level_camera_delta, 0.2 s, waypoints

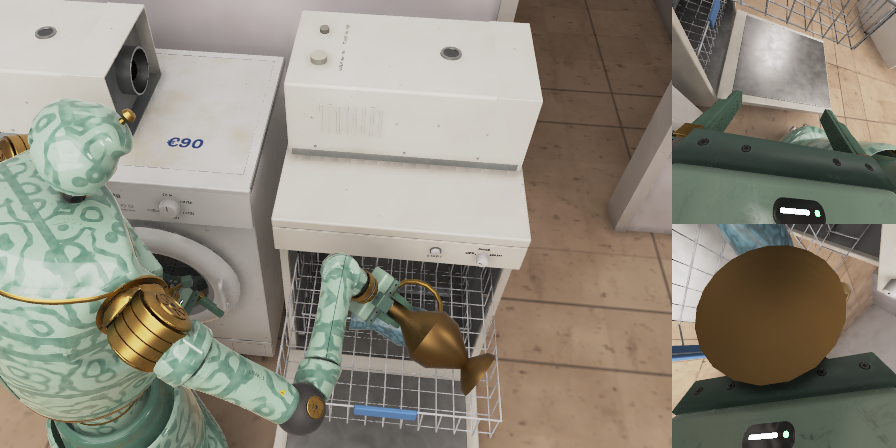R 150 1194 734, 65 76 -1, 58 -49 66, 39. L -315 1398 810, 74 61 -28, -22 -17 -96, 110. Camera 1420, 0 77 64, 100 -1 0

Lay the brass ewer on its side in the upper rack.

R470530490484486501462 L500500500500500499500
